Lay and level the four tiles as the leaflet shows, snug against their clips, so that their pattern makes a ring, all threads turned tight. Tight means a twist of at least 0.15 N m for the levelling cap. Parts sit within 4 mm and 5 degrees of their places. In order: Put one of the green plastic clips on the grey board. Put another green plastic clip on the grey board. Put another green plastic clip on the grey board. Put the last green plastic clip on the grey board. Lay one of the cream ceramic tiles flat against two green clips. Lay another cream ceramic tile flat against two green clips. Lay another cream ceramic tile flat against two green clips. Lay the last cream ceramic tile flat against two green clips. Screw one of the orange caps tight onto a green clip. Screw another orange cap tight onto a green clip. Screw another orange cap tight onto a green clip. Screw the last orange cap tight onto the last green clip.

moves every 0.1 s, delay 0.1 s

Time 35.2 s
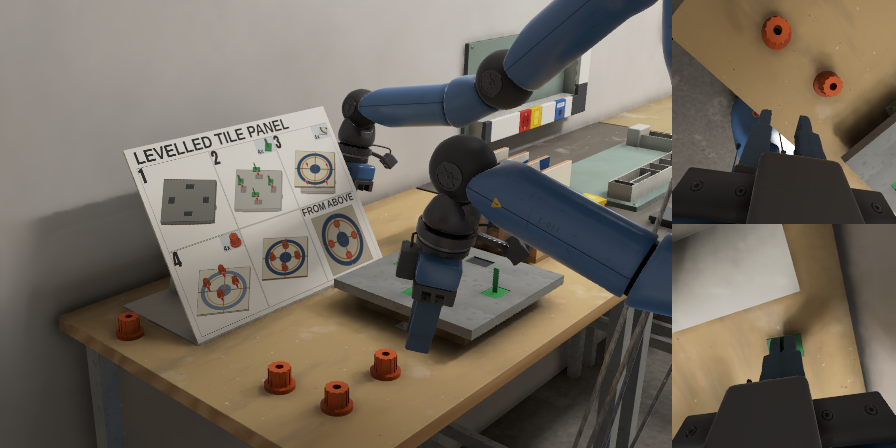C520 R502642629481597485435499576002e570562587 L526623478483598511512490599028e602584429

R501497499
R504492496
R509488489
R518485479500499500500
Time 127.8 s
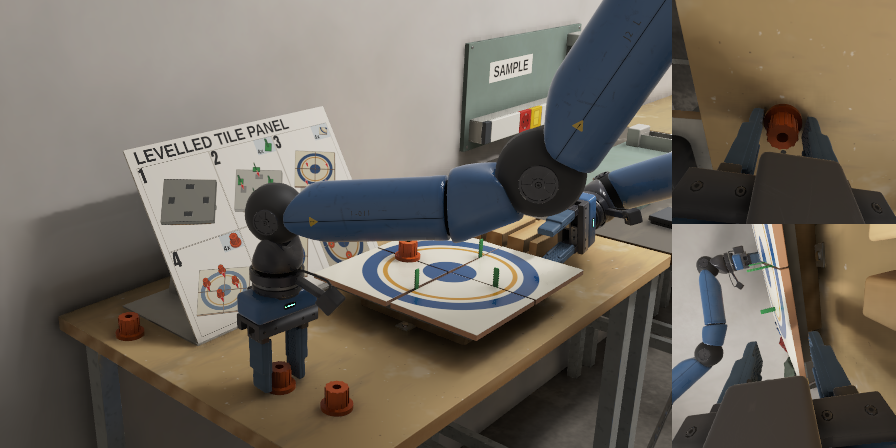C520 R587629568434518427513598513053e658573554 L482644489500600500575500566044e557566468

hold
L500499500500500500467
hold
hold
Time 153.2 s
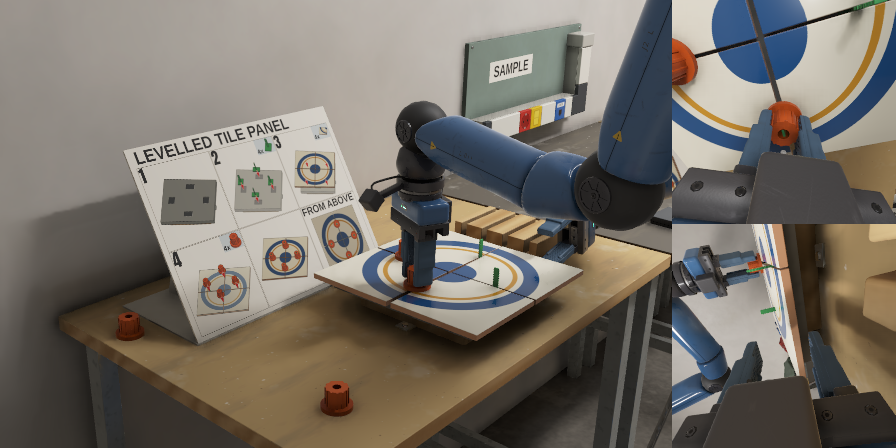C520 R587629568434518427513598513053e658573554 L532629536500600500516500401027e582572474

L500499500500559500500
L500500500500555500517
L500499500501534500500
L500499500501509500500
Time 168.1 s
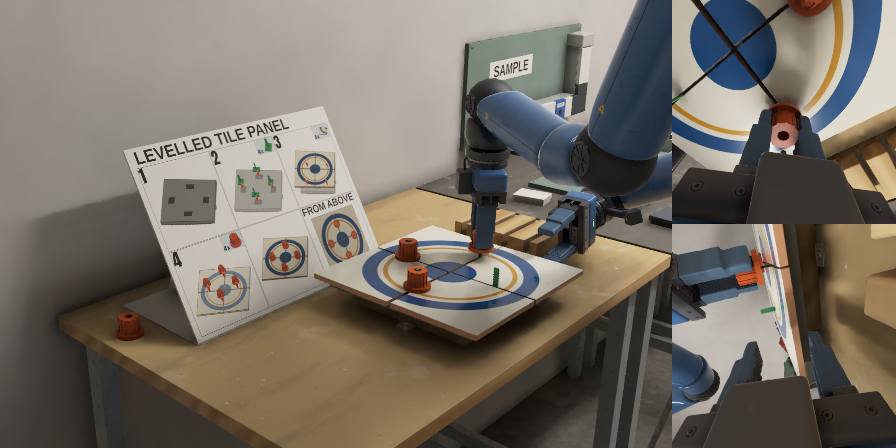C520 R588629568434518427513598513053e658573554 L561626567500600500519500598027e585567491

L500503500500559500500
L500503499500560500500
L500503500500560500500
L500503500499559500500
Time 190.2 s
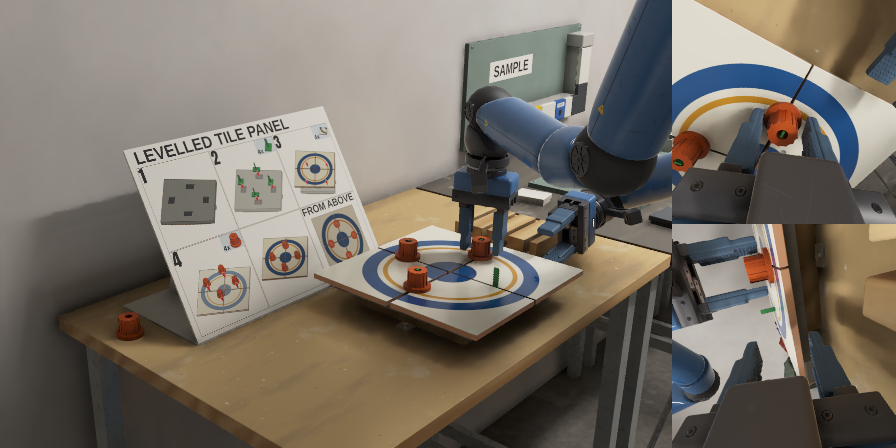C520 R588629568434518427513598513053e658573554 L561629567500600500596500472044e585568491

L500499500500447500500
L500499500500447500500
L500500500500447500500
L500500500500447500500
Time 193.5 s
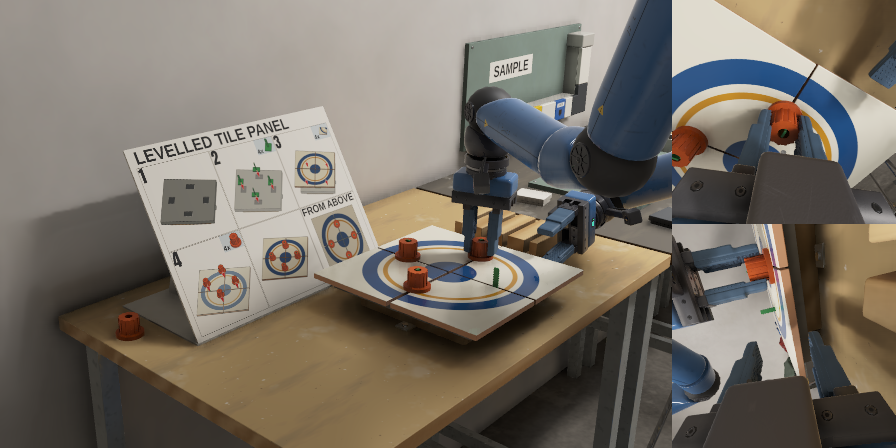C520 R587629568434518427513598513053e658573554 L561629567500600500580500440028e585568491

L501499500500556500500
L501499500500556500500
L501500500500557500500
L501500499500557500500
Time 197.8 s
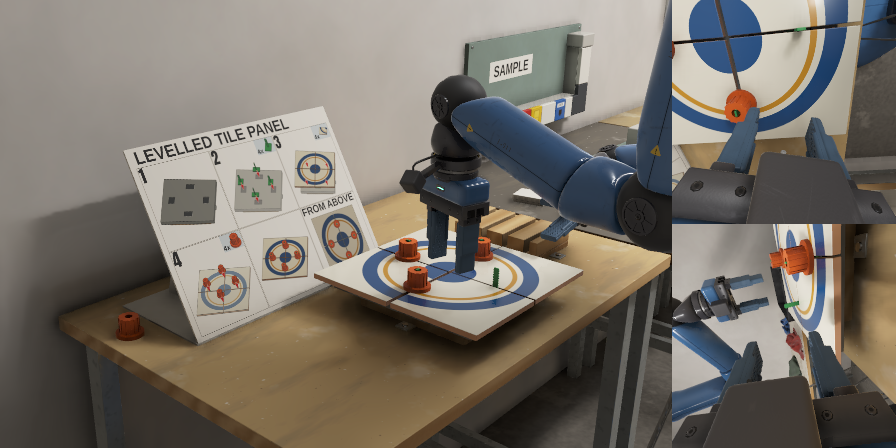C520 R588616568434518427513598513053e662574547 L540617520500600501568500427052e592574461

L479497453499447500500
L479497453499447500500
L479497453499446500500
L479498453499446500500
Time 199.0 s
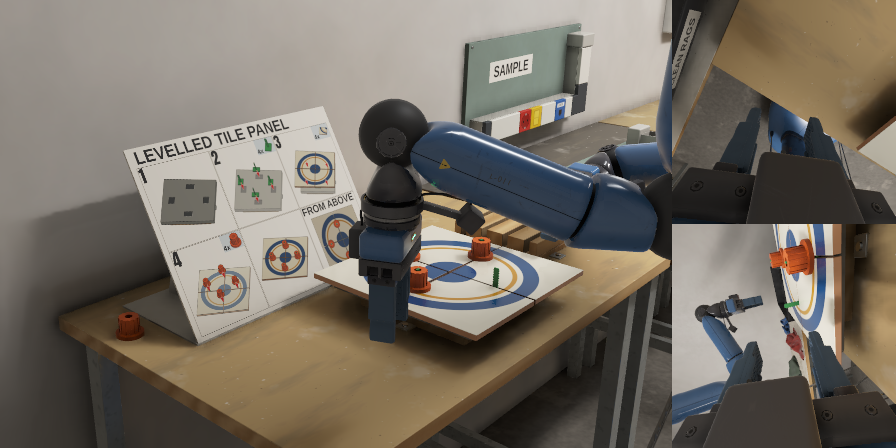C520 R587616568434518427513598513053e662574547 L517614467500600501529499596049e593575457

hold
hold
B500501499
B503505492
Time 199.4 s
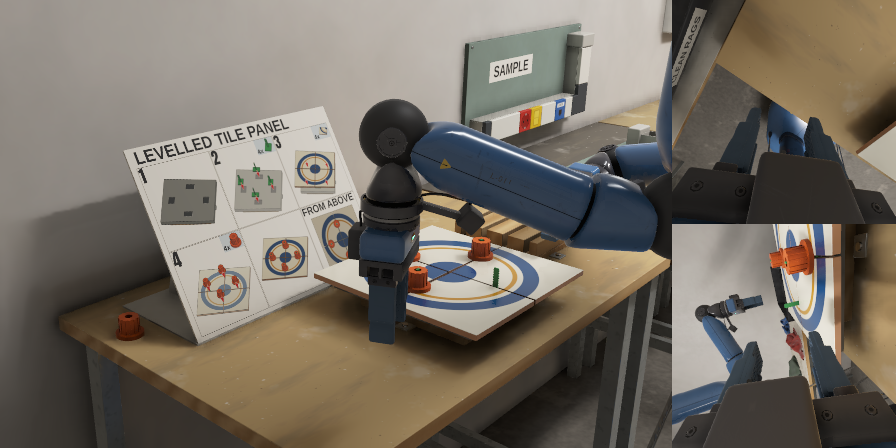C520 R588616568434518427513598513053e662574547 L516614467499600500529500596049e594575457

B508513478
B514523463
L497501500500500499500 B518531450
L495502499 B522537440
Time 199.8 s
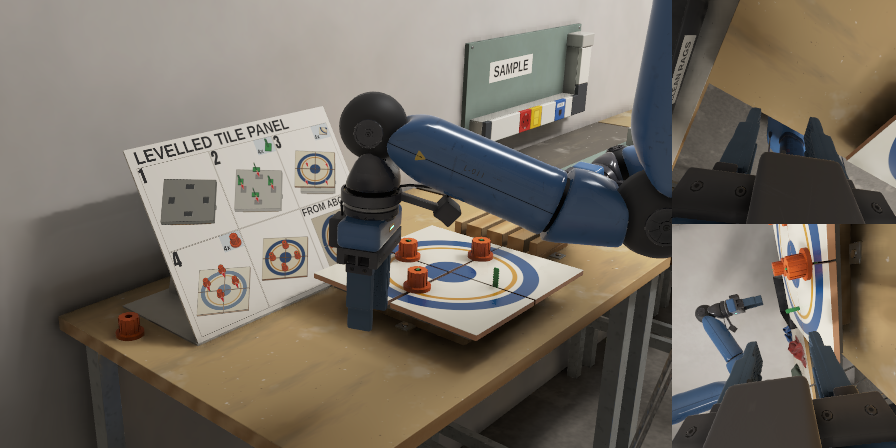C520 R588616571427518435514598512053e659574542 L506613478499600500539500592049e581575460

B525541434
B527542431
B526540432
B523537437
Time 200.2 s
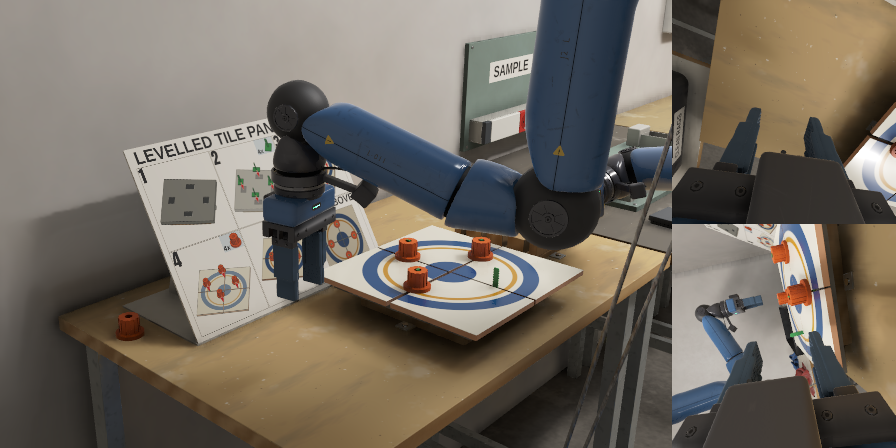C520 R585616576415519451516598509053e649574533 L485614502500600500557500582049e556575469

B520532445
B516526456
B510517471
B504508486
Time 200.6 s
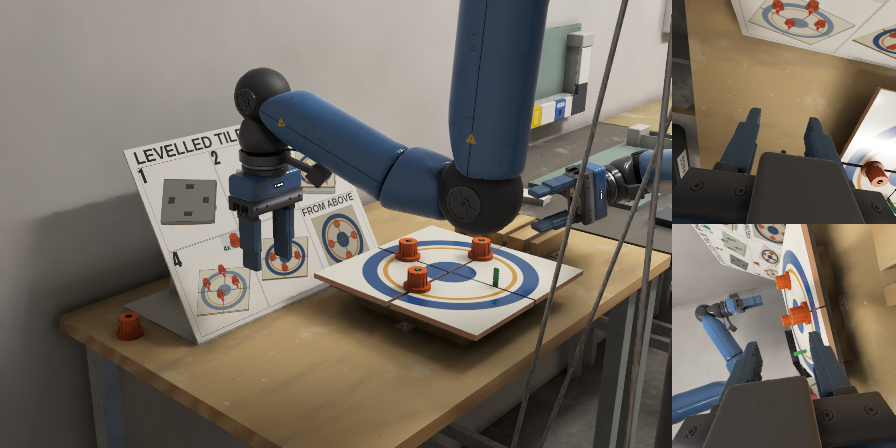C520 R584616581409519464518598506053e643574529 L476614521500600500568500574049e542575478

hold
hold
hold
hold
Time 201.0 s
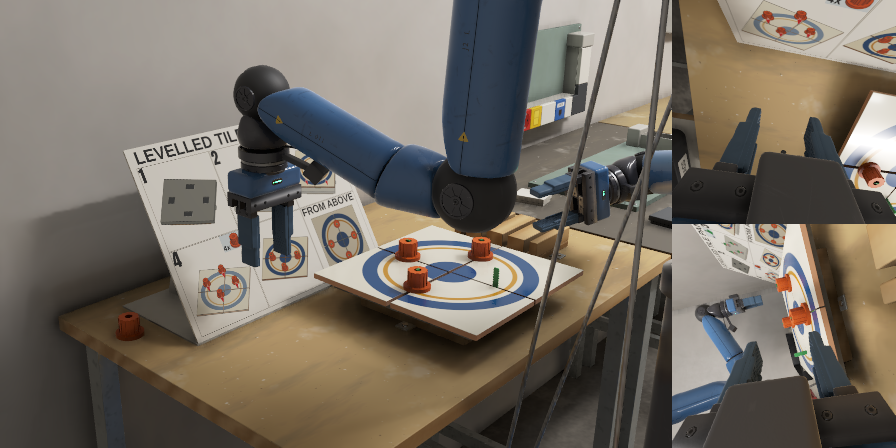C520 R586616580408518464517598506053e643574528 L477613521500600500568500573049e541575479

hold
L488499492 B500500500
L479496482500500499500
L467495475501500499500
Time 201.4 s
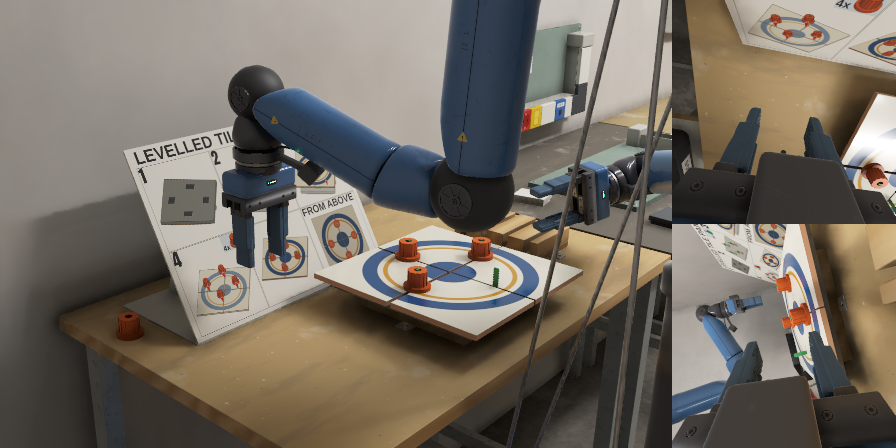C520 R585616581409518464517598506053e643574528 L472613518501600500568499573049e540575480

L457497472501501499500
L448505481501501498500
L442515494502500498500
L441520505502499498500
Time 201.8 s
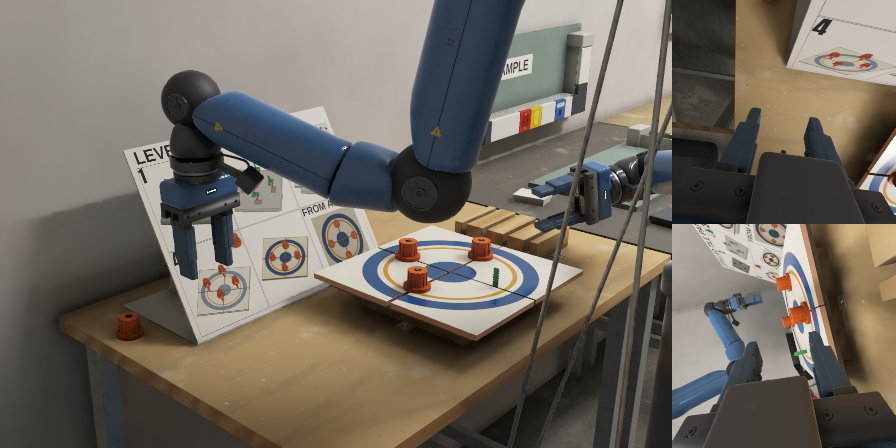C520 R586616580408518464517598506053e643574528 L451615510504600503569495573049e523572484

L445523513
L453527523501500499500
L461529532502500500500
L472524530
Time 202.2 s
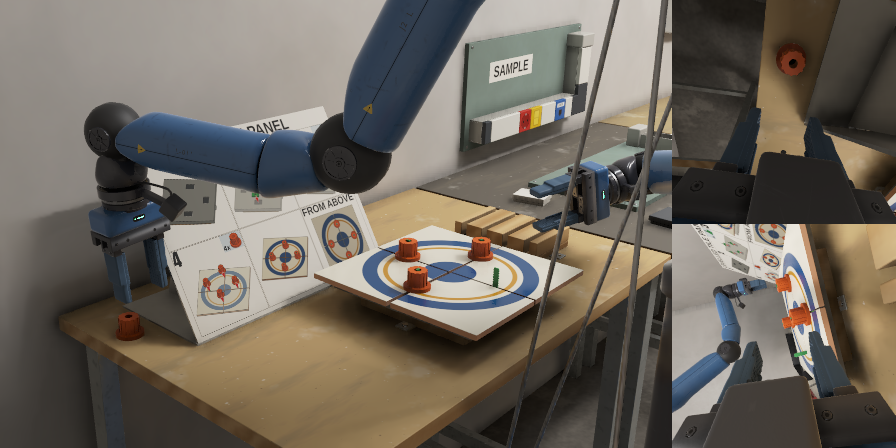C520 R585616580409518464517598506053e643574528 L429627519507600505568492573049e501563491

L482517523501499500500
L491509513
hold
hold
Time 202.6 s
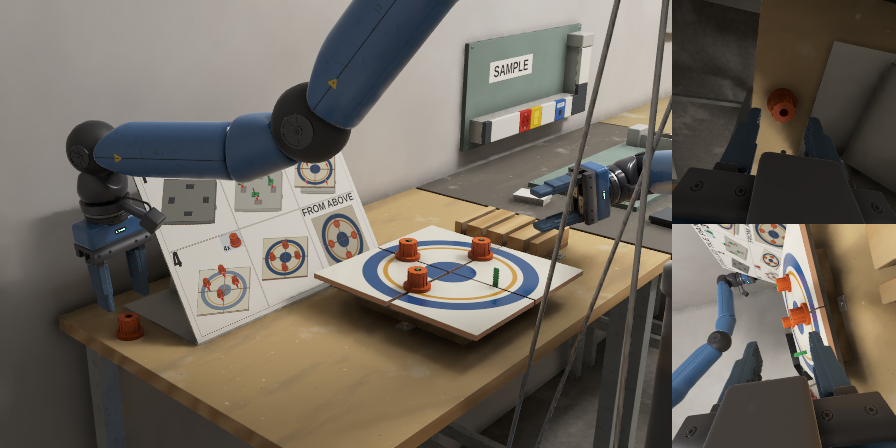C520 R585616581409518464517598506053e643574528 L424632525507600506567491574049e494558495

hold
hold
hold
L500501501
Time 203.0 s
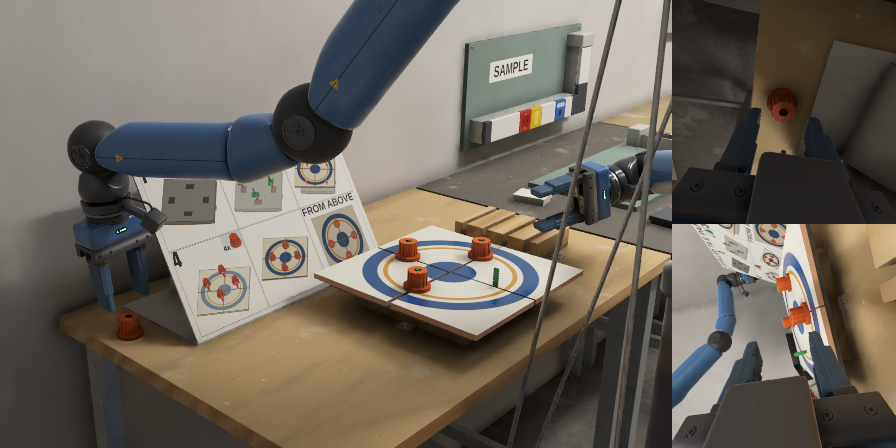C520 R586616580409518464517598506053e643574528 L424632525506600506567491573049e494559495

hold
hold
hold
L500506500500500500497
L501514500
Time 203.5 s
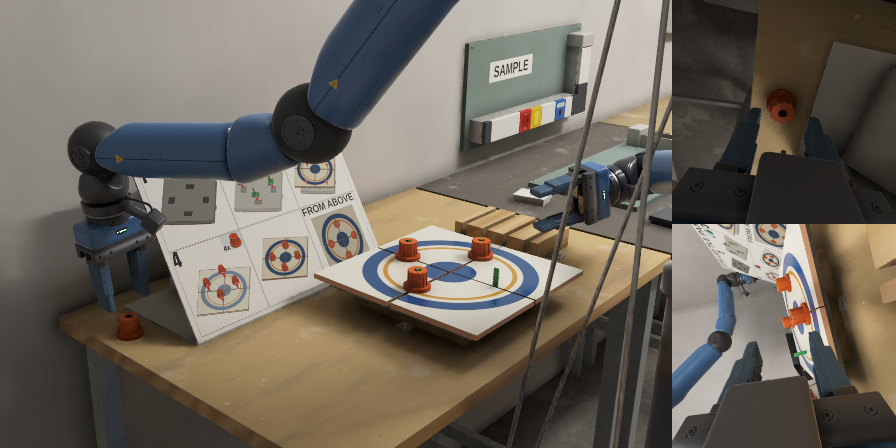C520 R586616580409518464517598506053e643574528 L424632525506600506567491573049e494558495

L501521500500501501500
L501524500500501501496
L501518500
L501509500
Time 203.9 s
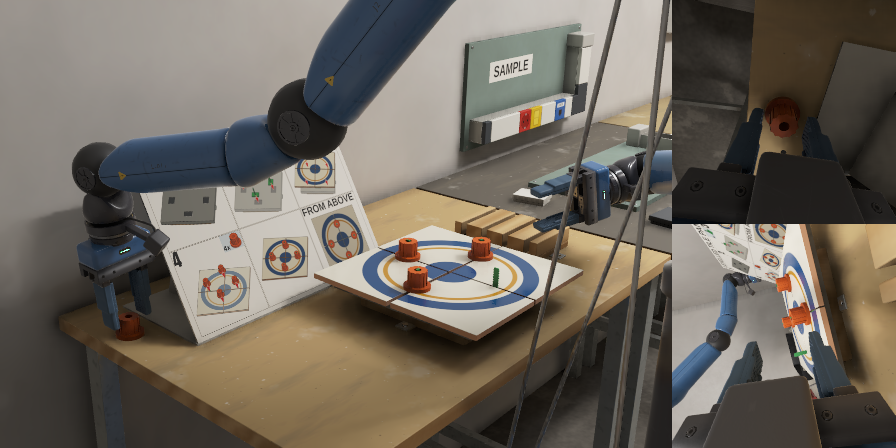C520 R586616581409518464517598506053e643574528 L424642525506600506568491573045e492557496

L501503500
hold
hold
hold
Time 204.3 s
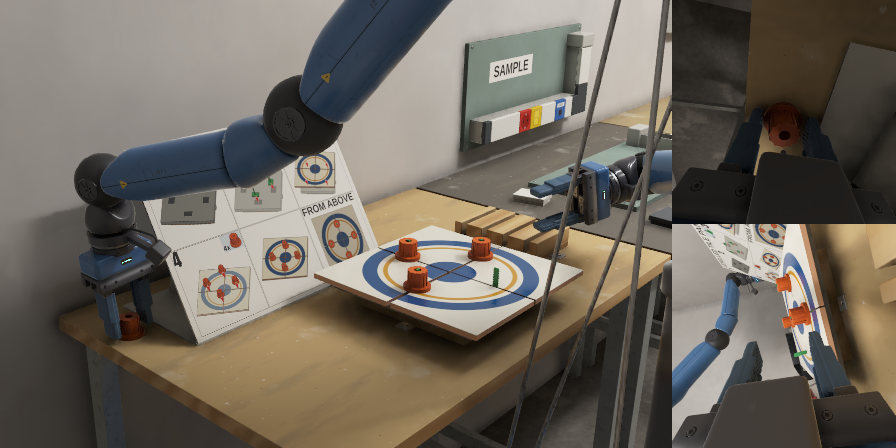C520 R586616580409518464517598506053e643574528 L425643525506600506568491573045e492556496

L500500500500500500460
L500500500500500500460
L500500500500500500460
hold
L500499500500500500466
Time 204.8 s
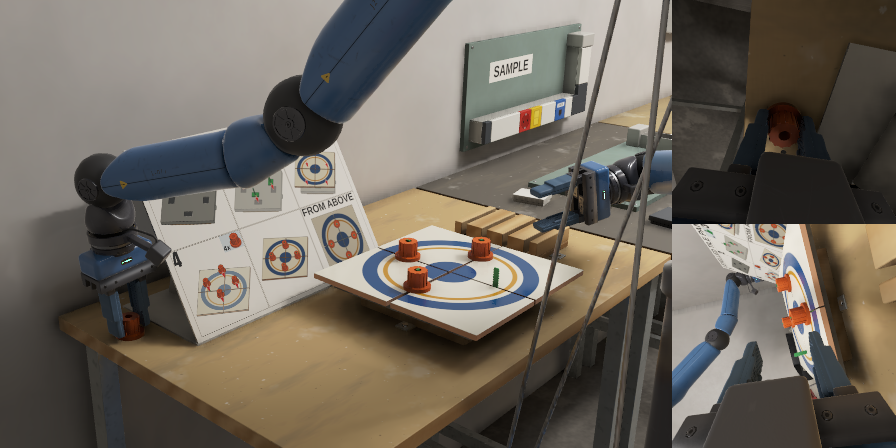C520 R586616580409518464517598506053e643574528 L425643525506600506568492573029e492556496

hold
L500499499
L502492497500500501500
L506483493
L513476487501499502500
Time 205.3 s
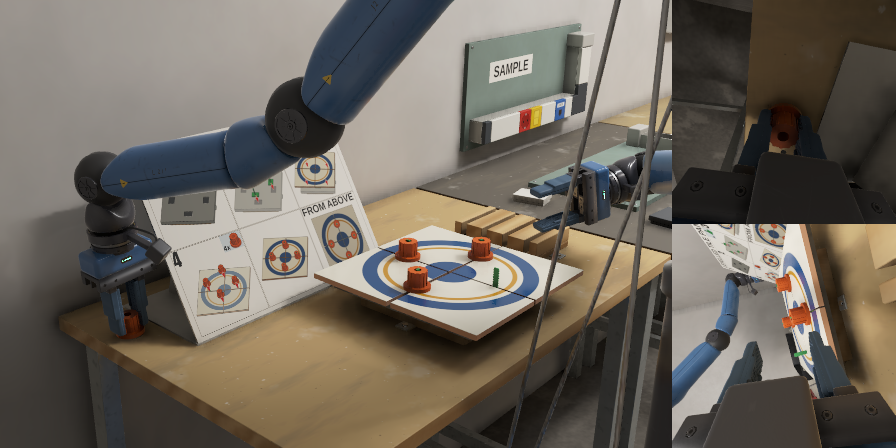C520 R585616581409518464517598506053e643574528 L425641524505600506568492573028e496560494

L520472481502499503500
L524470475502500504500
L529465470501500505500
L533463467501499504500
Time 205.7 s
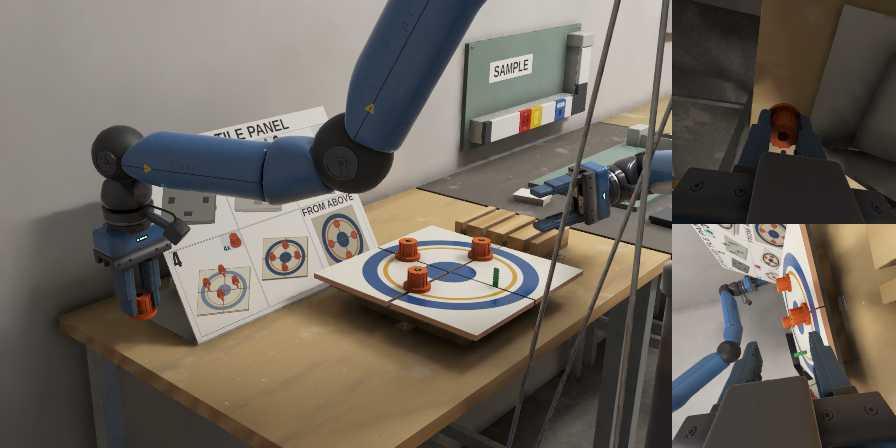C520 R586616580409518464517598506053e643574528 L434628515499600509568494573028e514570486

L535464469502498504500
L538470479502495503500
L544484500503488501500
L549497519504481500500
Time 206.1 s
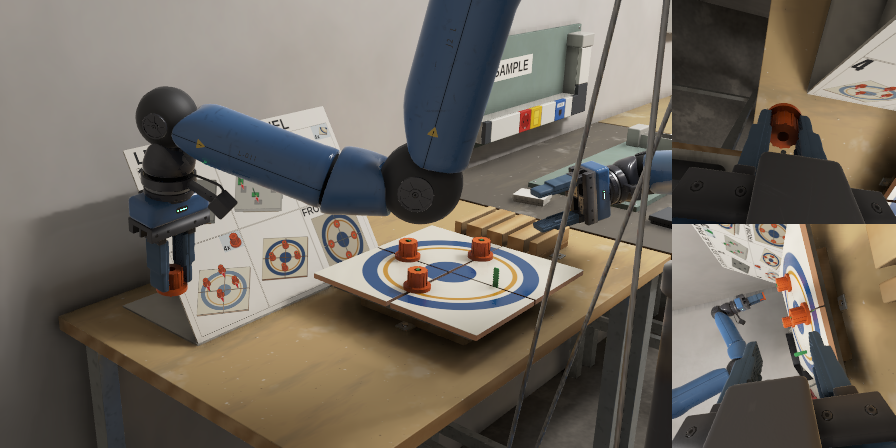C520 R586616580409518464517598506053e643574528 L450614505492599511563496578028e533574480

L551505531505478498500
L552508536505476497500
L553509537505476496500
L553509536506476494500
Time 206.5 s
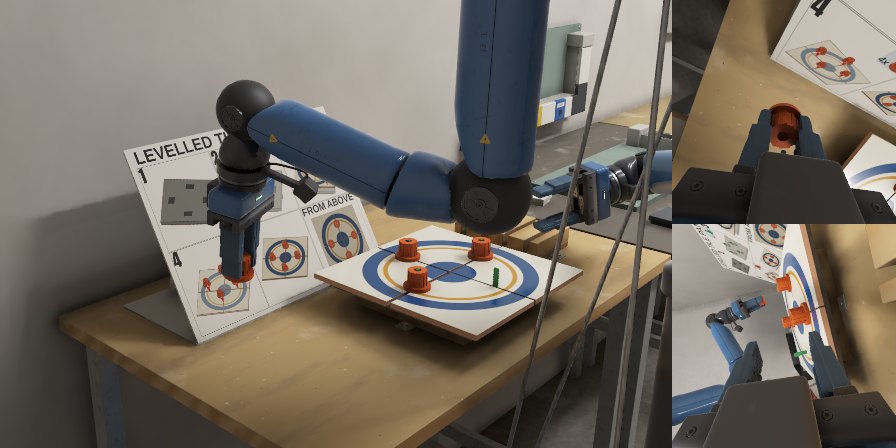C520 R586616581409518464517598506053e643574528 L473616518490598514533490594028e551574474

L553509536505476493500
L553509536504476493500
L554509536503475492500
L554509536502475491500
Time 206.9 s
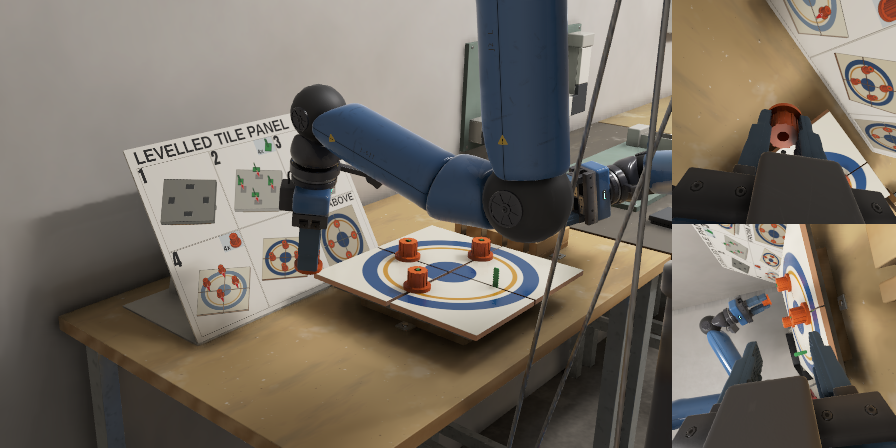C520 R586616580409518464517598506053e643574528 L497620534493598517495482598028e554573465

L554510536500476491500
L554509534499476492500
L555507528497475493500
L555504516496476493500
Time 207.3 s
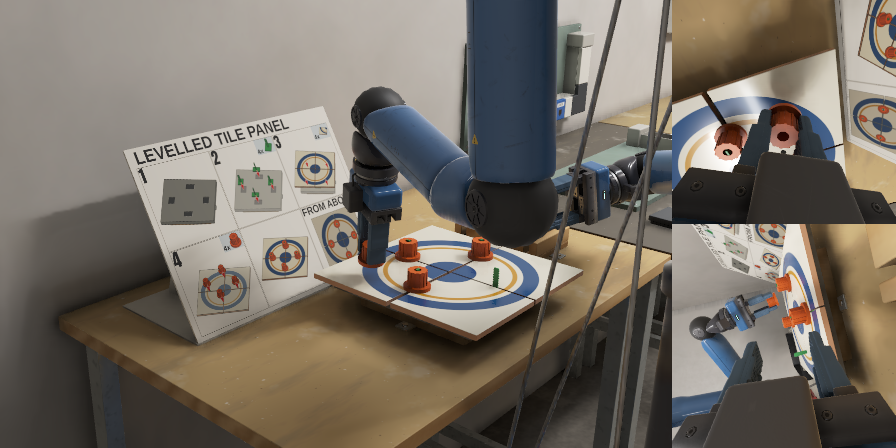C520 R586616580409518464517598506053e643574528 L521623549498599514458486590028e546574465

L555499495496477495500
L554493477495477496500
L555491468494477497500
L551492467494479499500
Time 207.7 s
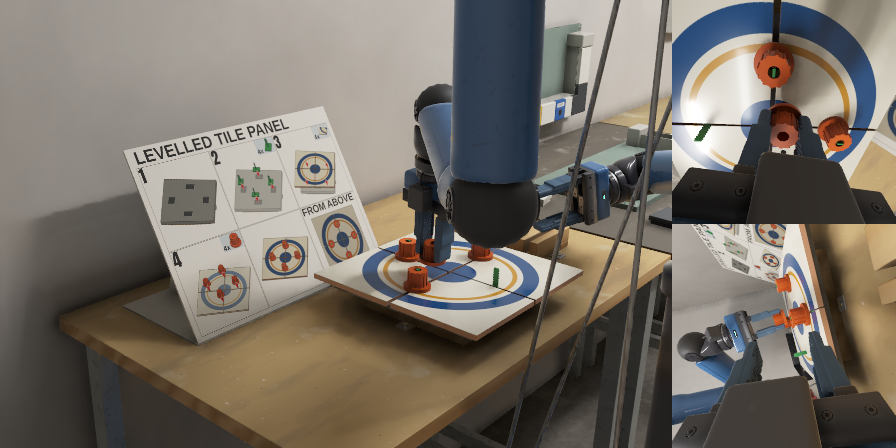C520 R586616581409518464517598506053e643574528 L545622545500600507428495569028e542573460

L539494474494484500500
L526496483495489499500
L513498493
hold
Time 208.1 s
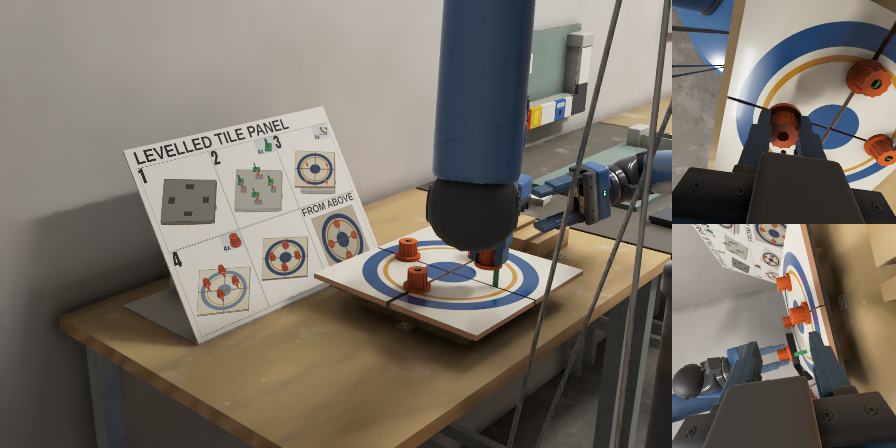C520 R586616580409518464517598506053e643574528 L560620534500600500415500553028e537572459

hold
hold
L502500503
L504502506
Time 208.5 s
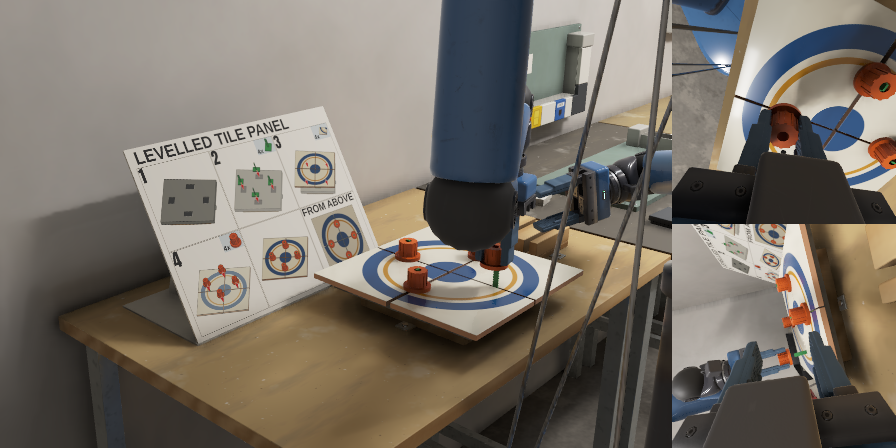C520 R586616580409518464517598506053e643574528 L560620535500600500415500553028e537573459

L504505507
L503507506500499500500
L502507504
L501506501
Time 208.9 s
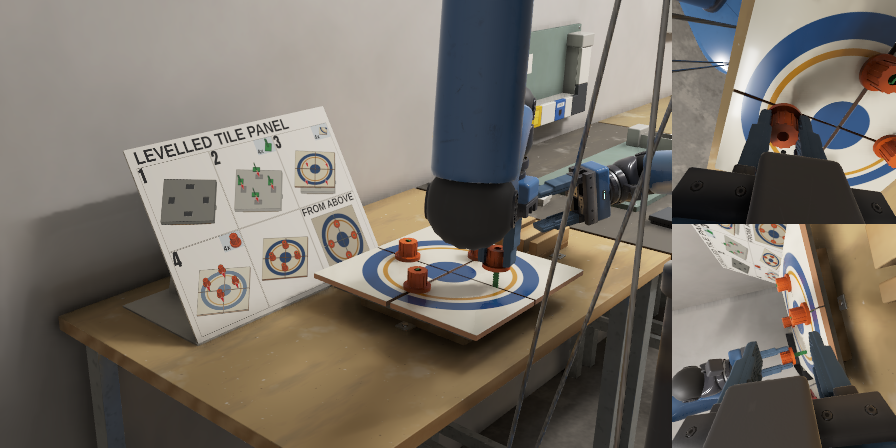C520 R586616581409518464517598506053e643574528 L562622537500600500415500552028e538573462

hold
hold
hold
hold
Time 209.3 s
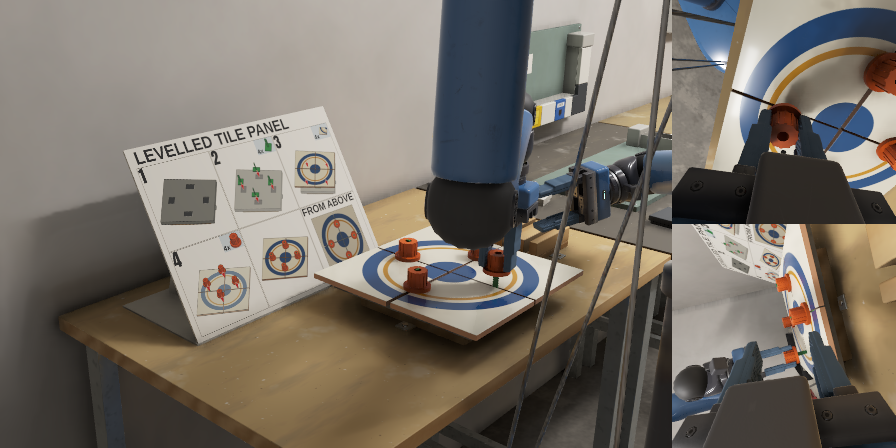C520 R586616580409518464517598506053e643574528 L562623537500600500415500552028e538573462

L500503500
L500505500
L500506500
L500506500500504500500
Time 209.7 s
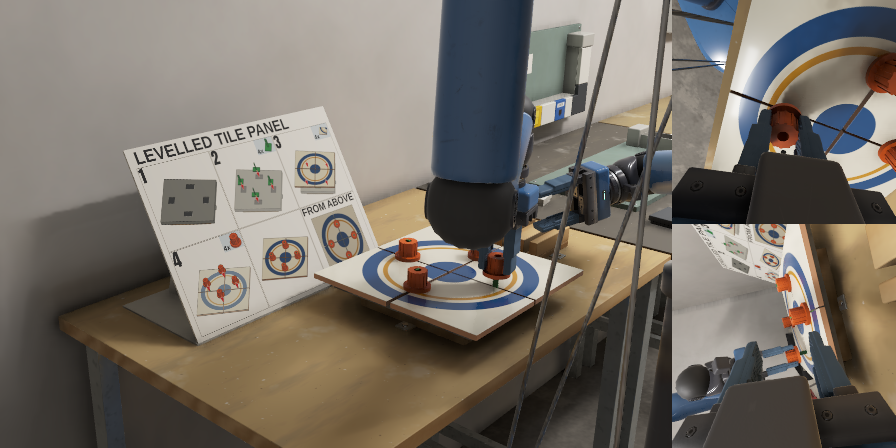C520 R586616580409518464517598506053e643574528 L562625537500600500415500552028e538573462

L500504500500525500500
L500501500501547500500
L500501500500557500500
L500502500500559500500
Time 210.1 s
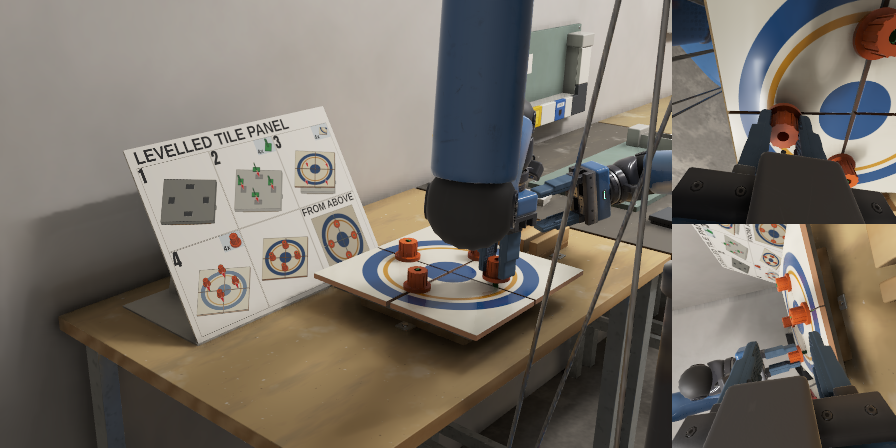C520 R586616580409518464517598506053e643574528 L562626537500600500458500591028e538573461

L500502500500559500500
L500501500500559500500
L500501500500559500500
L500502500500559500500
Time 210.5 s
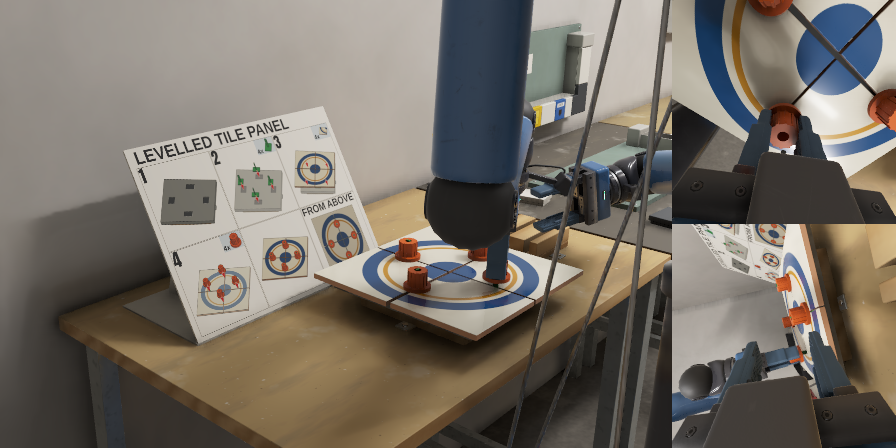C520 R586616580409518464517598506053e643574528 L562626537500600500545500589028e538573461

L500502500500559500500
L500501500500560500500
L500502500500559500500
L500502500500559500500
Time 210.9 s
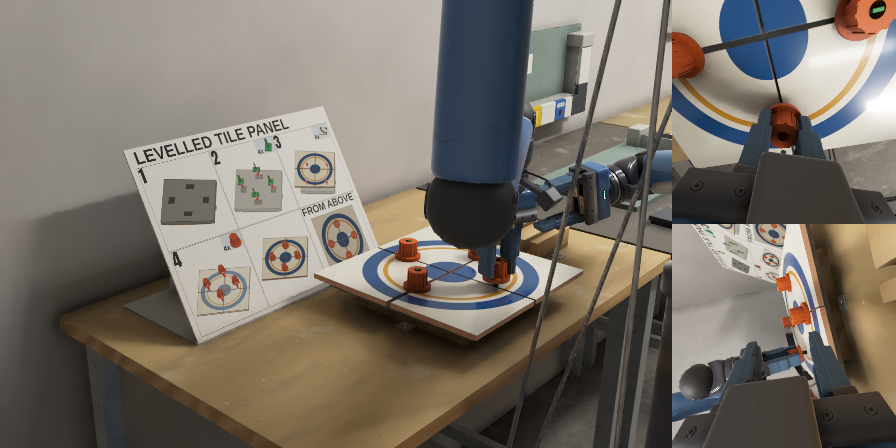C520 R586616580409518464517598506053e643574528 L562626537500600500598500521028e538573461

L500502500500559500500
L500502500500559500500
L500502500500559500500
L500502500500559500500
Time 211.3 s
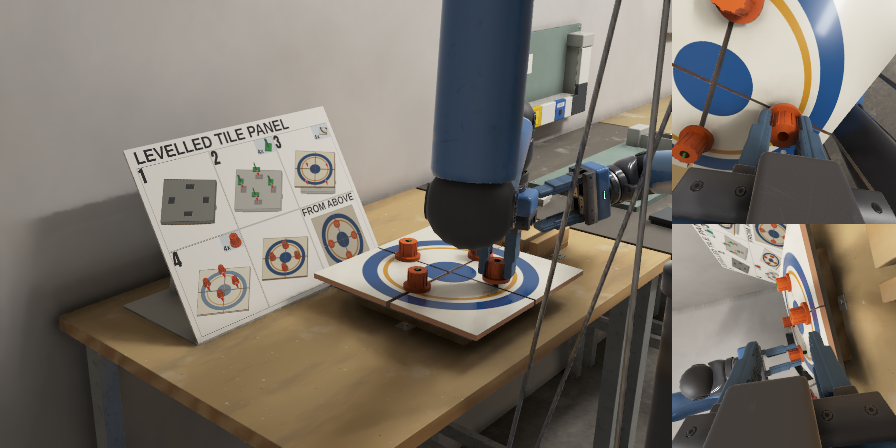C520 R586616580409518464517598506053e643574528 L562626537500600500577500437028e538573461

L499502500500559500500
L499502500500559500500
L499502500500559501500
L499502500500559501500
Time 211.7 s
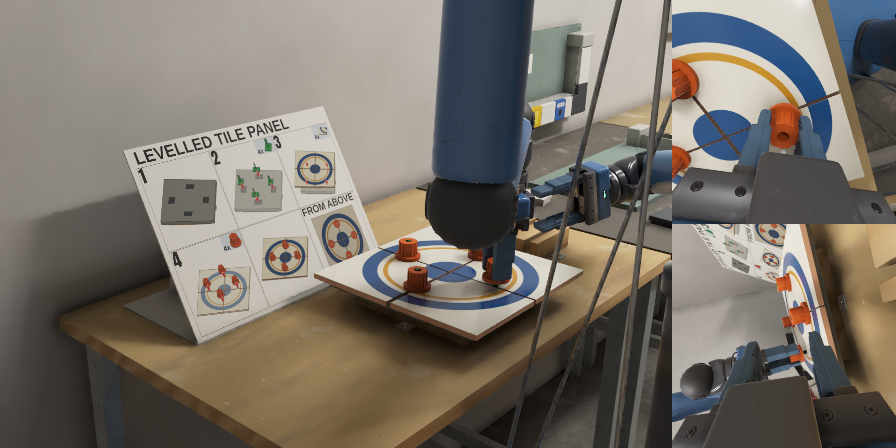C520 R586616580408518464517598506053e643574528 L562626537500600500499500400028e538573461

L499502500500559501500
L499502500500559500500
L499502500500559500500
L499502500500559501500
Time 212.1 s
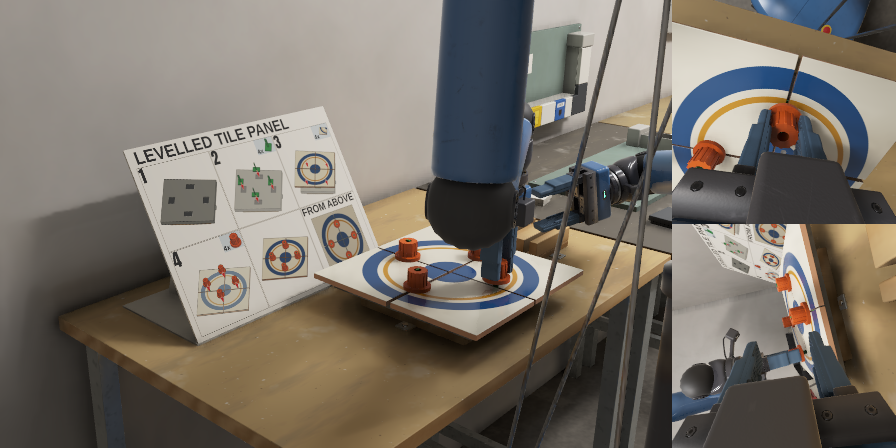C520 R586616580409518464517598506053e643574528 L562627537501600500421501439028e538573461

L499502500500559501500
L499502500500555501500
L499501500500534501500
L499501500500512500500
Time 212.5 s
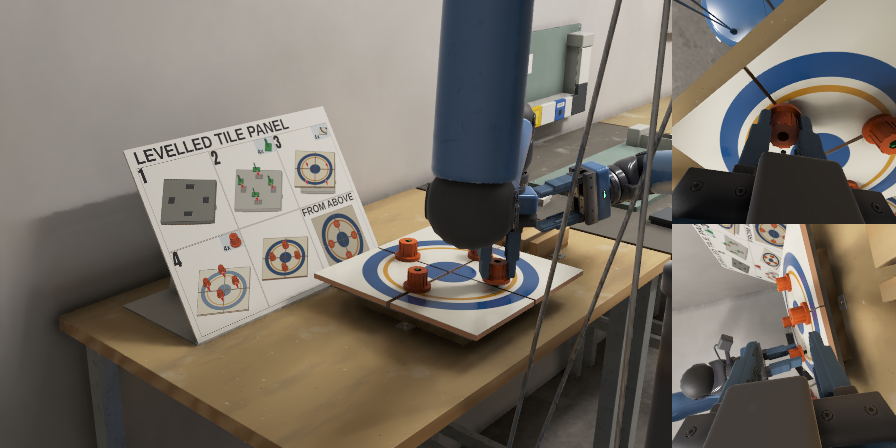C520 R586616580409518464517598506053e643574528 L562627537500600500400500507028e538573461

hold
hold
L499501500500501501516
L499501500500498501500
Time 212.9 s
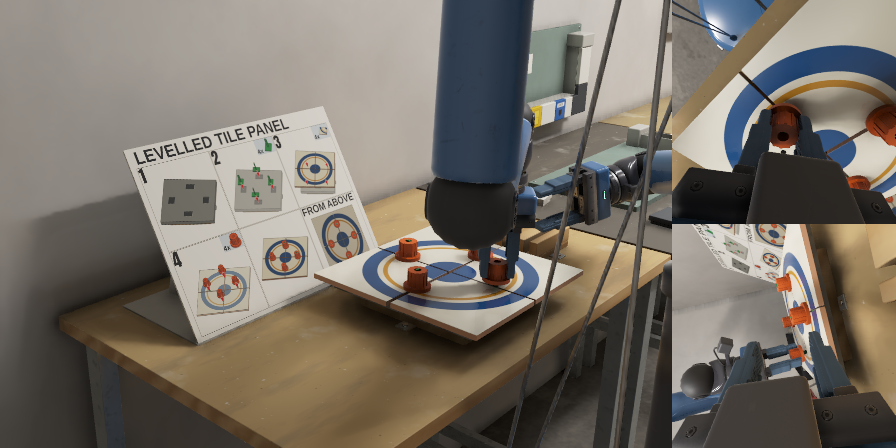C520 R586616580409518464517598506053e643574528 L562627537500600500400500510028e538573461

L499501500500477500500
L500500500500454500500
L500498500500444500500
L500498500500441500500
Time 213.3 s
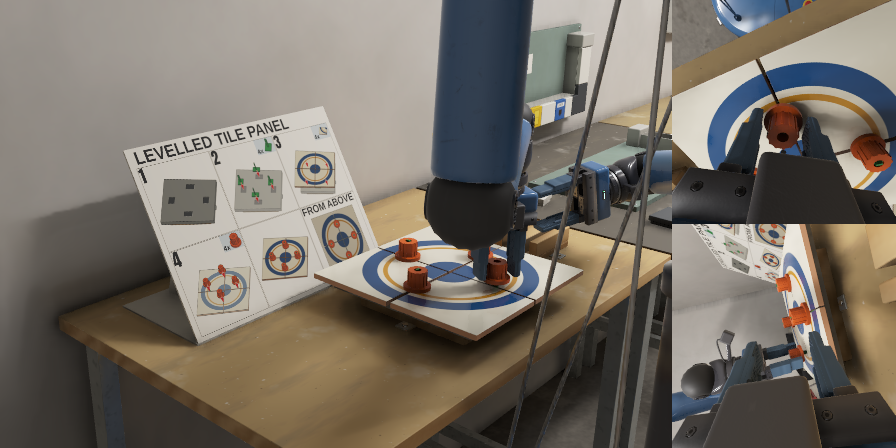C520 R585616581409518464517598506053e643574528 L562627537500600500411500454044e538573461

L500498500500441500500
L500498500500442500500
L500499500500442500500
L500500500500442500500
